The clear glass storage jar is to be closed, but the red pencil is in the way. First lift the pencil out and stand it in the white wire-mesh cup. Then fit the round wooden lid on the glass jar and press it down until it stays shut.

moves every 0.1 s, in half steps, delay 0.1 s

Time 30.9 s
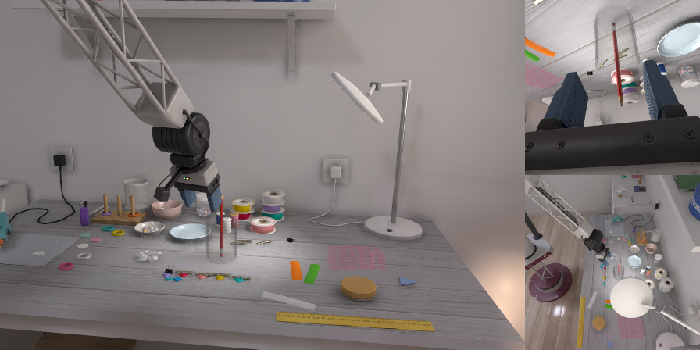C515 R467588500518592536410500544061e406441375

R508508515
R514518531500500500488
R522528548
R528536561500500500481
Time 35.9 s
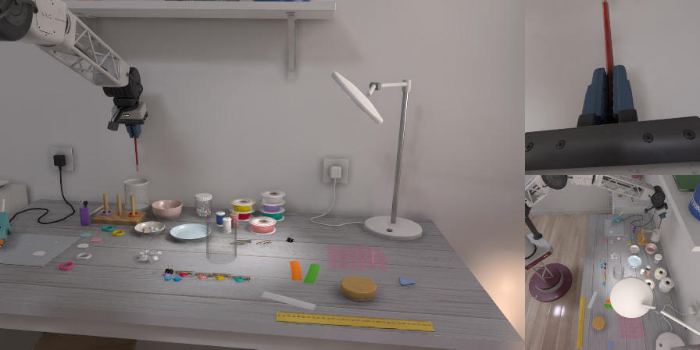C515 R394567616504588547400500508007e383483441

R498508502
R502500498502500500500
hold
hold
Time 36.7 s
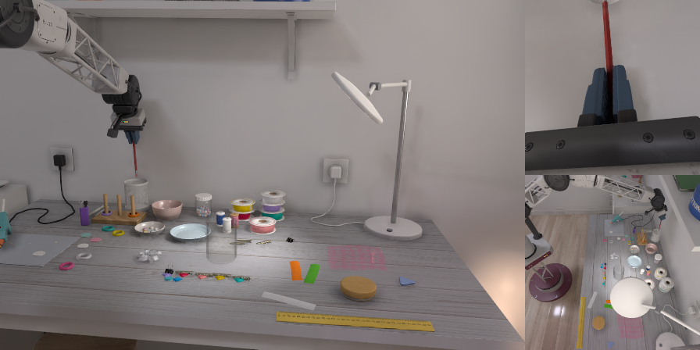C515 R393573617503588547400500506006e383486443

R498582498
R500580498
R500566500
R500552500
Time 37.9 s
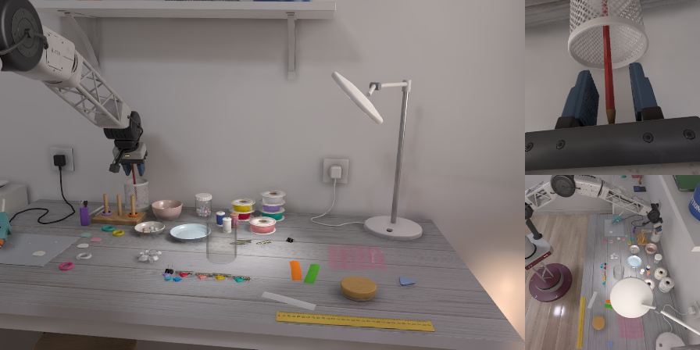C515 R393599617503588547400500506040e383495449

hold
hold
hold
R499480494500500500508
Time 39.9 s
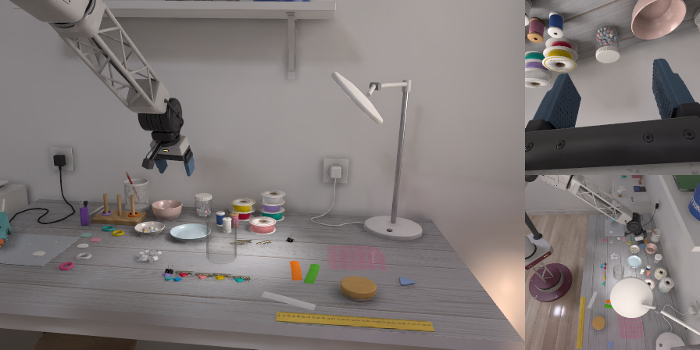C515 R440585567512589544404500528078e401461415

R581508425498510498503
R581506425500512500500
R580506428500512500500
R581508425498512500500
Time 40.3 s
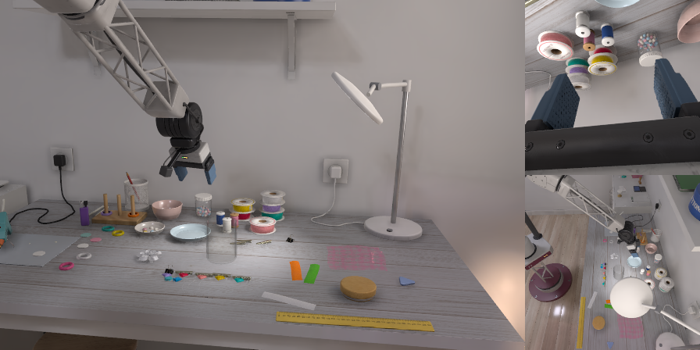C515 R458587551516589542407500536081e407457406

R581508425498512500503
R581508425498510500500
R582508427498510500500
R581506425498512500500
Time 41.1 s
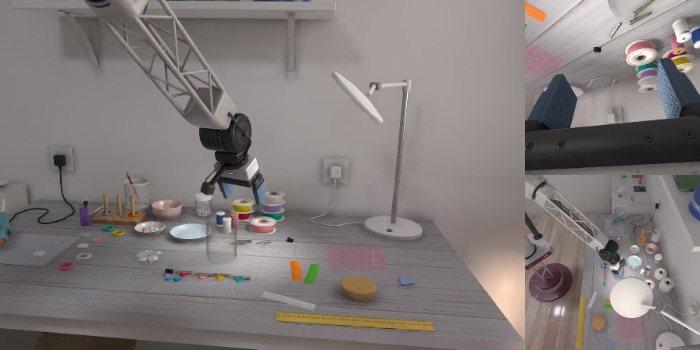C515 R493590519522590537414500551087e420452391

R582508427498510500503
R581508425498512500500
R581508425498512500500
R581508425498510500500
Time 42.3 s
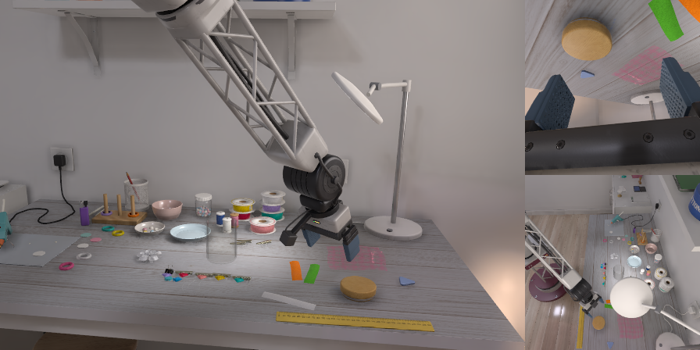C515 R543605472529591529429500571093e444456377

R524540479500506500500
R509522491
hold
R500498500
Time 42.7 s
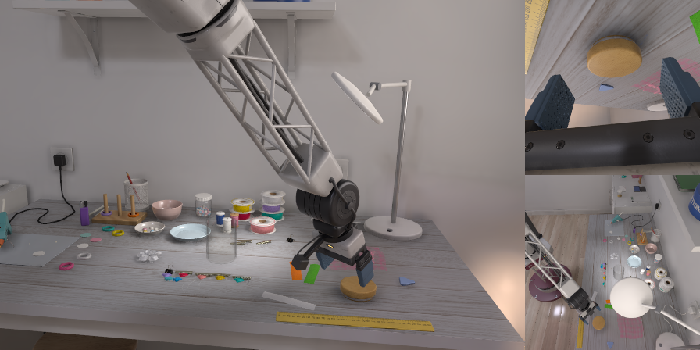C515 R548614467530591528433500574093e449460378

hold
R502500502
R509508509
R521518520
R532530530
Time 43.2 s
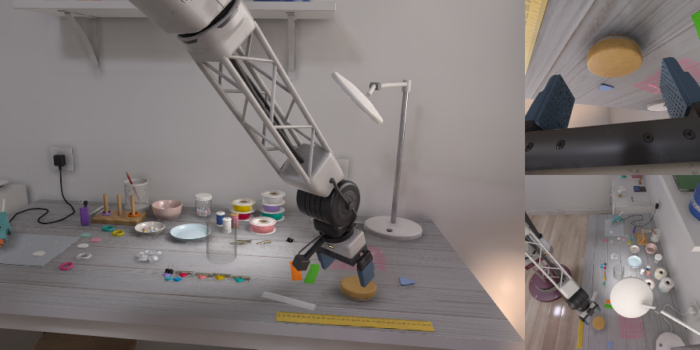C515 R549615468530591528433500574093e450461379

R539536537
R535536534
R530532527
R520528518
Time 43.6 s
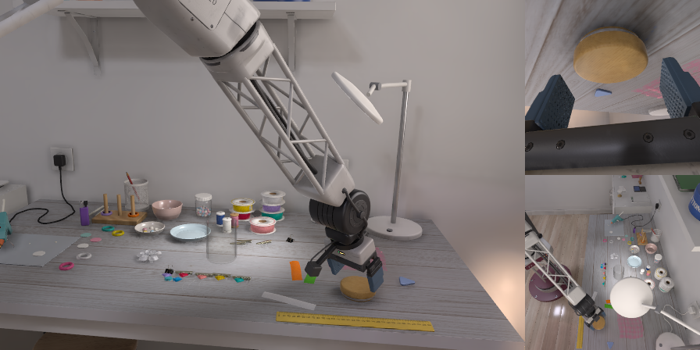C515 R556622475530591528433500574093e457468385

R513524510
R507512507
R502504502
hold
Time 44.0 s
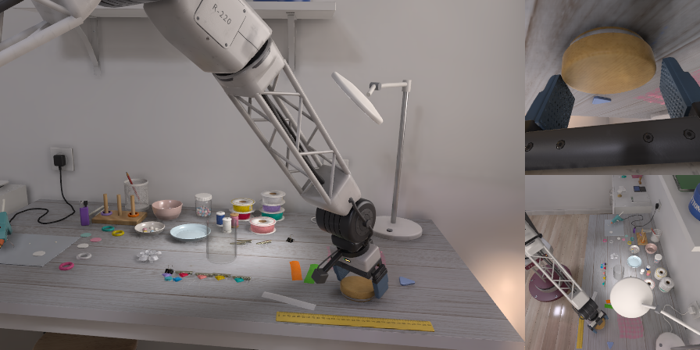C515 R560627478530591528433500574093e460473388

R500500500500502500460
R500500500500500500460
R500500500500500500460
R500500500500500500460
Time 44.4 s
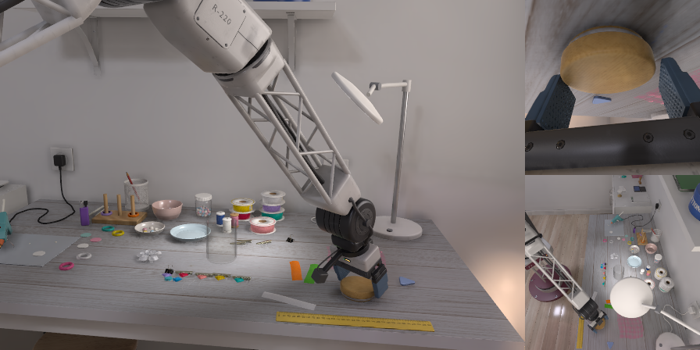C515 R560626478530591528433500574084e460473388

R500500500500500500490
R500500500500500500490
R500500500500500500490
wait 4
R498480500
R492456503
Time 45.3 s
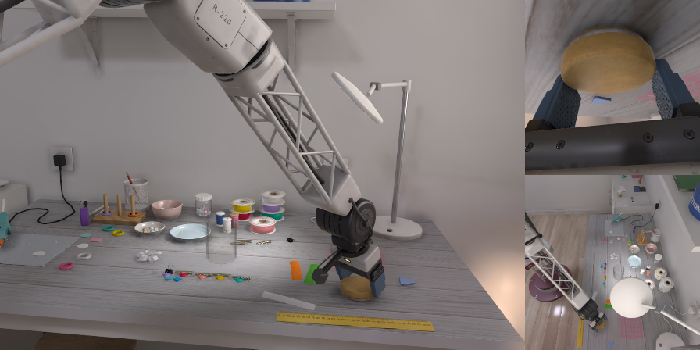C515 R560626478530591528433500574078e460473388

R481430510500496500500
R466418518500492500500
R455408526500490500500
R447410529498490500500
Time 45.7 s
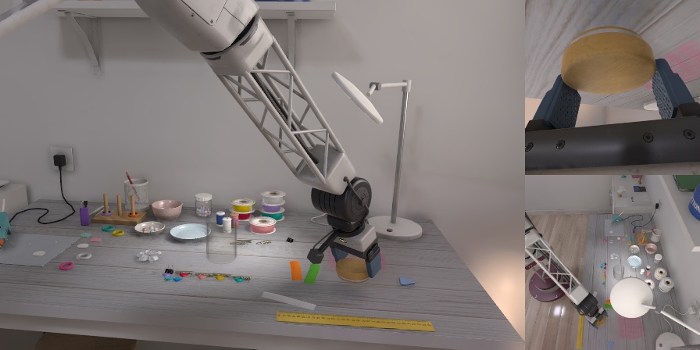C515 R556613480530591529431500572078e454466385

R436418534500490500500
R424430540500488500500e447456493
R417450543500488500500
R409464548500488502500
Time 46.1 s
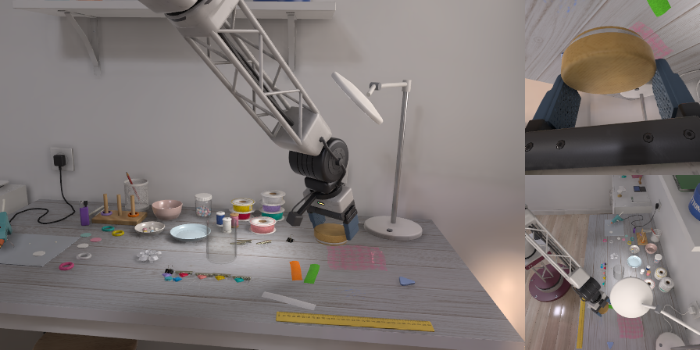C515 R542596487528591531425500567078e442456382

R406482550500488502500
R404492552500488500500
R402500553500488500500
R402498553500490500500
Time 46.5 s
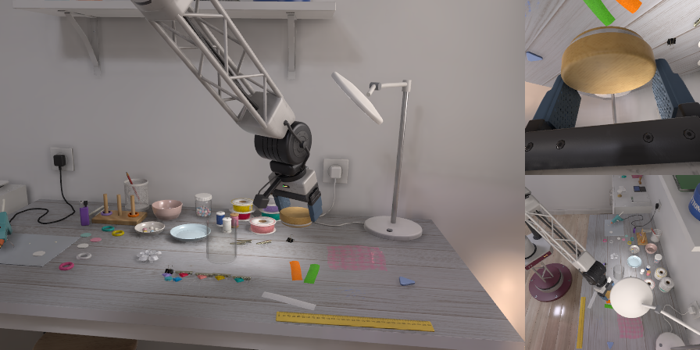C515 R522591498525591533420500560078e432451383

R402500551500490500500
R402502551500490500500
R402502551500490502500
R404502550500488502500
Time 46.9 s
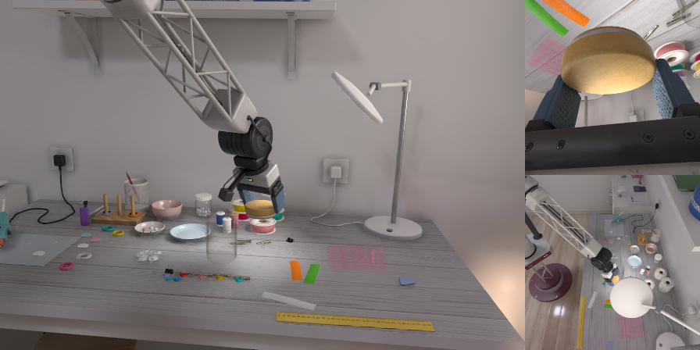C515 R501591509523591534416501554078e423450387

R408506550500488500500
R419516544500490500500
R445526529500492500500
R471530514500494502500
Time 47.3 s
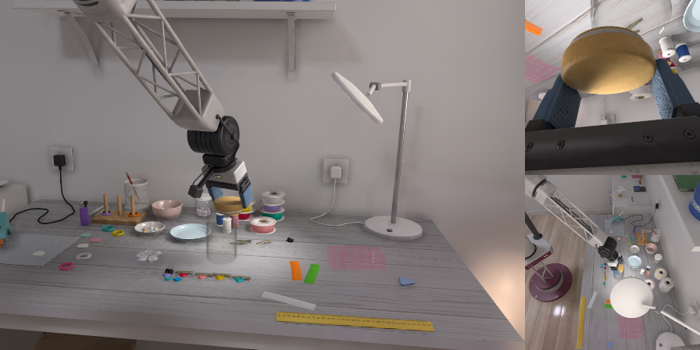C515 R481592520520591536412501547078e415451392

R491520505500496502500
R498508502
R500500500
hold
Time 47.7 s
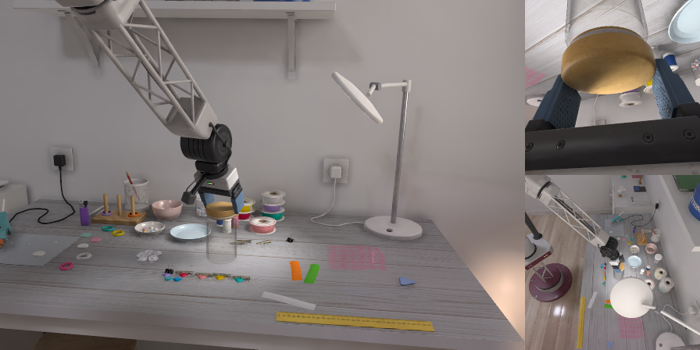C515 R477597522518591537410500544078e415453394

hold
hold
R500510502
R502522504
R502524502
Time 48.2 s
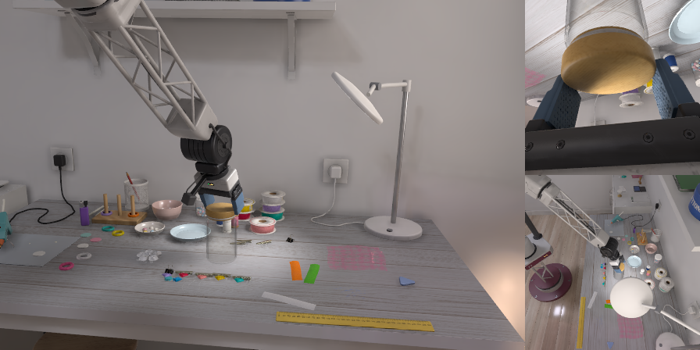C515 R477598522518591536410500544078e415453394

R500518502
R500516500
R500518500
R500516498
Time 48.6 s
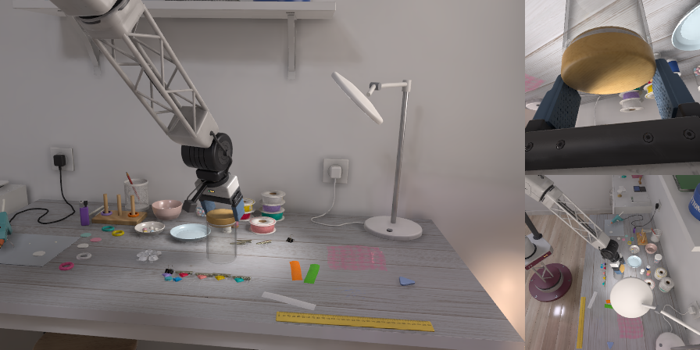C515 R478602522518591537410500544078e416455397

R498514498
R500514500
hold
hold
R500508500
R500502500500500500516
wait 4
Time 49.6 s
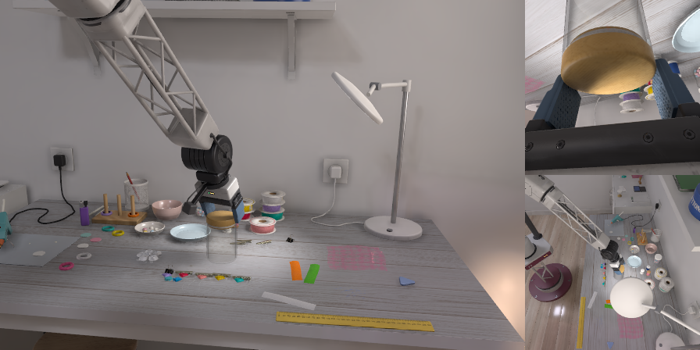C515 R478603522518591537410500544078e417455397

hold
R500496500
R498480496
R495460491
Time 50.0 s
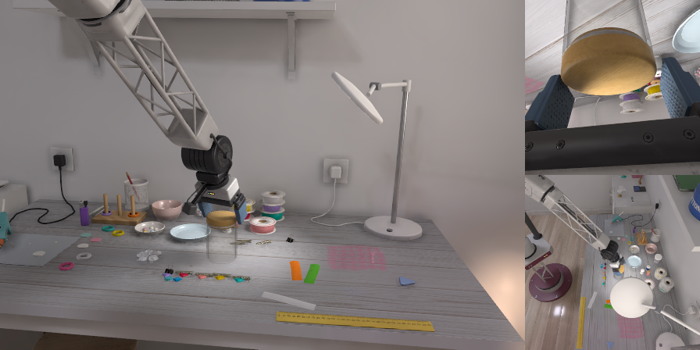C515 R478603522518591537410500544094e417455397

R489438475
R481424460
R476420451
R475428449
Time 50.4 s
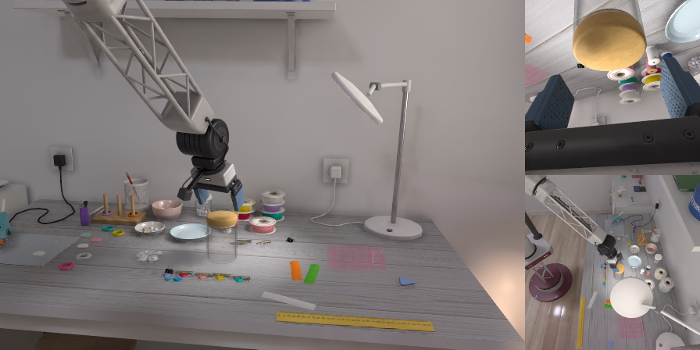C515 R475591517518591537410500544094e412448388

R481446458
R486464471500500500500
R492482485
hold
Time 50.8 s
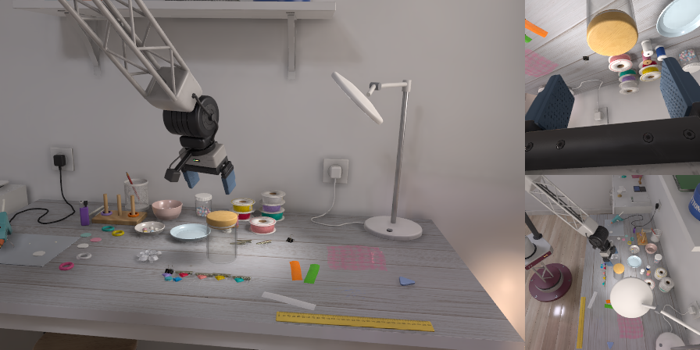C515 R471579508518591537410500544094e406441376

hold
hold
hold
hold
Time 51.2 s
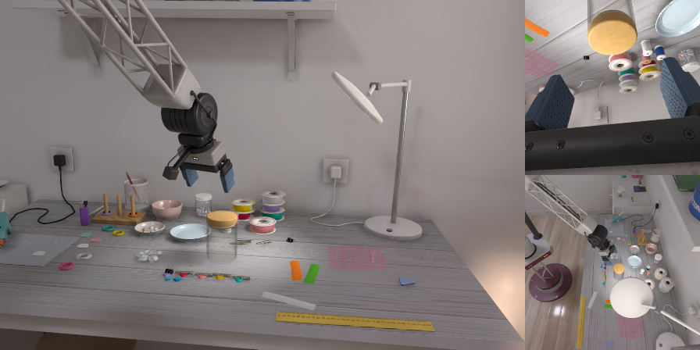C515 R470578507518591537410500544094e406440375

hold
hold
hold
hold
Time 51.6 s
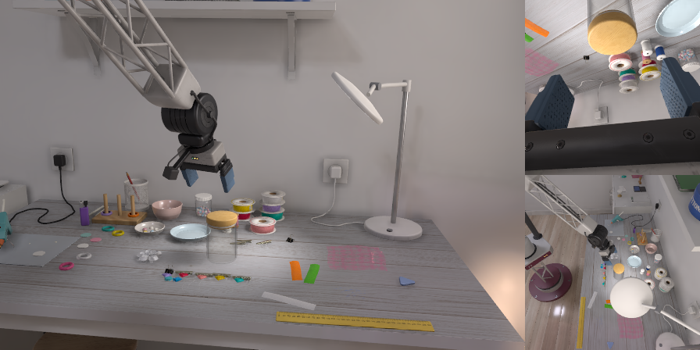C515 R470578508518591537410500544094e406440375

done
